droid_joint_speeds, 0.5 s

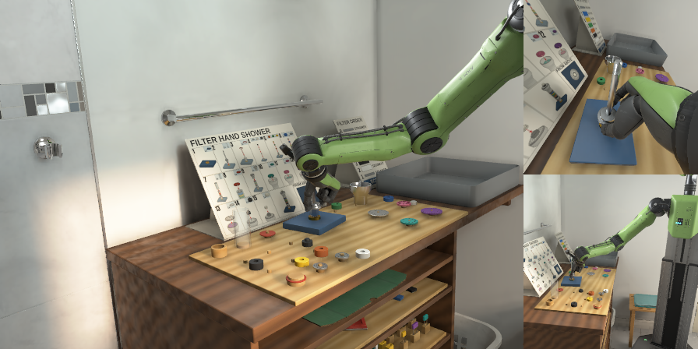R joints 16 41 67 -109 153, 361 -601 68, 11 -41 -91, -96 -27 0, 21, tips 15 23 124, 19 72 126, 7 45 63, -10 43 56. Torso joints 771. Base. Camera 914 514 427, -33 -92 -21, -93 35 -6

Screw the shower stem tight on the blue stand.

[0.08, -0.02, -0.11, -0.02, 0.04, 0.94, -0.004, -0.026, 0.010, -0.003, 0.028, 0.013, 0.000, 0.000, 0.000, 0.000, 0.000, 0.000, 0.000, 0.000, 0.000, 0.000]
